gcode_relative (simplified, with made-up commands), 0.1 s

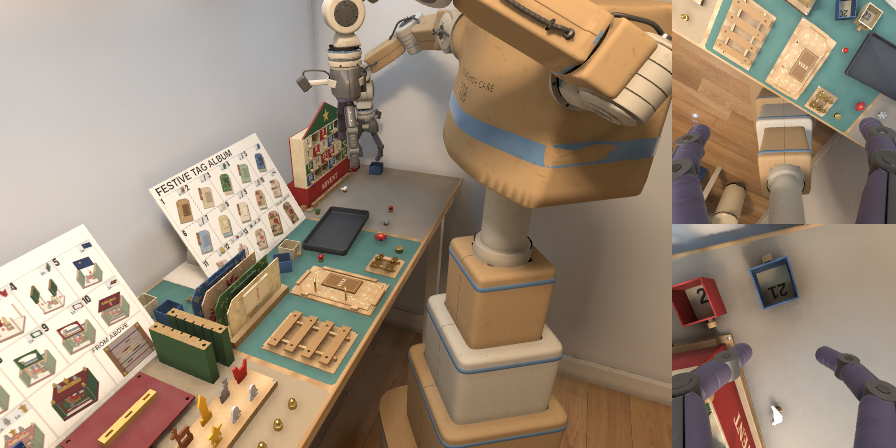R 168 -690 92, -9 -8 -99, -67 74 -1, 55, tips 0 -36 146, 0 36 147. L 347 -11 380, 0 0 -100, 0 -100 0, 126, tips 0 75 146, 0 -74 147. Base. Camera 473 807 679, -10 -86 -49, -99 14 -5

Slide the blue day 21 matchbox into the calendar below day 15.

T1 G91 G1 X-7.7 Y-9.4 Z-2.9 A-2.4 B2.0 C5.5 S55.5
